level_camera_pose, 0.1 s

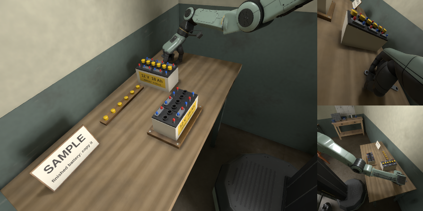R 34 535 865, 0 100 0, -93 0 -36, 2, tips 22 39 128, 25 69 130, 8 52 85, -13 49 75. Base. Camera 539, -6 70 71, 100 9 0
R508634466500600500407500464002t500500500i500500500m500500500r500500500 B500500500

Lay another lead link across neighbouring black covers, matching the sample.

R509629466500600500407500464000t501506498i501494498m500500496r500500497
